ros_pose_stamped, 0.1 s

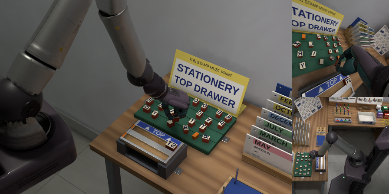R 524 -43 95, 0 0 -100, 87 -49 0, 8, tips 15 30 124, 16 62 125, 7 45 62, -10 42 56, -22 41 51. Base. Camera -167 -778 1087, 46 59 -67, 77 -63 -3
pose: {position: {x: 0.5238, y: -0.0433, z: 0.0952}, orientation: {x: -0.863, y: -0.506, z: 0.002, w: 0.001}}
gripper: {position: 0.0083}
thumb: {thumb_x: 0.0152, thumb_y: 0.0302, thumb_z: 0.1237}
index: {index_x: 0.0163, index_y: 0.0616, index_z: 0.1253}
middle: {middle_x: 0.0066, middle_y: 0.0453, middle_z: 0.0623}
ring: {ring_x: -0.0097, ring_y: 0.0423, ring_z: 0.0561}
little: {little_x: -0.0218, little_y: 0.0414, little_z: 0.0510}
base: {forward: 0.0000, left: 0.0000, turn_left: 0.000}

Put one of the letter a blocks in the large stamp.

pose: {position: {x: 0.5127, y: -0.0483, z: 0.0950}, orientation: {x: -0.833, y: -0.553, z: 0.001, w: 0.002}}
gripper: {position: 0.0000}
thumb: {thumb_x: 0.0171, thumb_y: 0.0462, thumb_z: 0.1187}
index: {index_x: 0.0184, index_y: 0.0458, index_z: 0.1195}
middle: {middle_x: 0.0066, middle_y: 0.0445, middle_z: 0.0629}
ring: {ring_x: -0.0098, ring_y: 0.0421, ring_z: 0.0562}
little: {little_x: -0.0212, little_y: 0.0405, little_z: 0.0516}
base: {forward: 0.0000, left: 0.0001, turn_left: 0.000}
